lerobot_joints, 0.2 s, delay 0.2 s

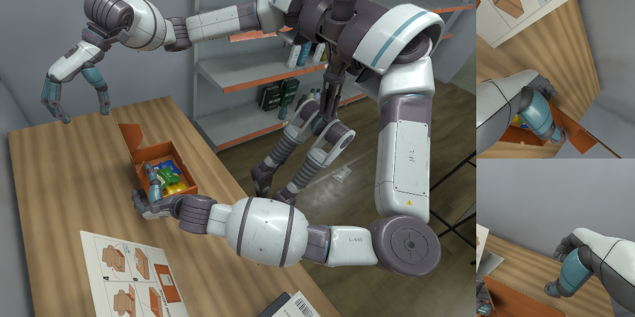R joints 78 38 -44 104 47 -81 51, 801 -127 1114, 5 25 -97, 100 1 5, 69, tips 21 13 153, 30 102 154, 6 102 154. L joints 72 46 -74 96 102 -32 103, 721 5 922, 1 -100 0, -42 0 91, 88, tips 21 -5 153, 30 -113 155, 6 -113 154. Torso joints 503. Base. Camera 804 499 1562, -46 -51 -73, -83 54 14
{"right_j1.pos": 77.7, "right_j2.pos": 38.1, "right_j3.pos": -44.5, "right_j4.pos": 103.7, "right_j5.pos": 47.5, "right_j6.pos": -81.0, "right_j7.pos": 50.6, "right_grip.pos": 58, "right_thumb_x.pos": 21.1, "right_thumb_y.pos": 13.2, "right_thumb_z.pos": 153.3, "right_index_x.pos": 29.7, "right_index_y.pos": 102.3, "right_index_z.pos": 154.3, "right_middle_x.pos": 6.0, "right_middle_y.pos": 101.9, "right_middle_z.pos": 154.3, "left_j1.pos": 72.2, "left_j2.pos": 45.9, "left_j3.pos": -73.8, "left_j4.pos": 96.2, "left_j5.pos": 101.7, "left_j6.pos": -32.4, "left_j7.pos": 103.0, "left_grip.pos": 74, "left_thumb_x.pos": 20.9, "left_thumb_y.pos": -4.7, "left_thumb_z.pos": 153.2, "left_index_x.pos": 29.6, "left_index_y.pos": -113.1, "left_index_z.pos": 154.8, "left_middle_x.pos": 6.2, "left_middle_y.pos": -112.9, "left_middle_z.pos": 154.3, "t1.pos": 502.9, "forward.pos": 0.0, "left.pos": 0.0, "turn_left.pos": 0.0}

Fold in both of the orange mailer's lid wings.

{"right_j1.pos": 85.3, "right_j2.pos": 26.0, "right_j3.pos": -55.5, "right_j4.pos": 96.2, "right_j5.pos": 35.2, "right_j6.pos": -87.6, "right_j7.pos": 51.7, "right_grip.pos": 58, "right_thumb_x.pos": 21.1, "right_thumb_y.pos": 12.9, "right_thumb_z.pos": 153.2, "right_index_x.pos": 29.7, "right_index_y.pos": 102.5, "right_index_z.pos": 154.3, "right_middle_x.pos": 6.0, "right_middle_y.pos": 102.1, "right_middle_z.pos": 154.4, "left_j1.pos": 73.0, "left_j2.pos": 45.5, "left_j3.pos": -74.0, "left_j4.pos": 95.4, "left_j5.pos": 103.1, "left_j6.pos": -34.7, "left_j7.pos": 104.9, "left_grip.pos": 74, "left_thumb_x.pos": 21.9, "left_thumb_y.pos": -4.8, "left_thumb_z.pos": 153.3, "left_index_x.pos": 29.5, "left_index_y.pos": -113.0, "left_index_z.pos": 154.7, "left_middle_x.pos": 5.9, "left_middle_y.pos": -112.5, "left_middle_z.pos": 154.3, "t1.pos": 501.8, "forward.pos": 0.0, "left.pos": -0.2, "turn_left.pos": 0.0}
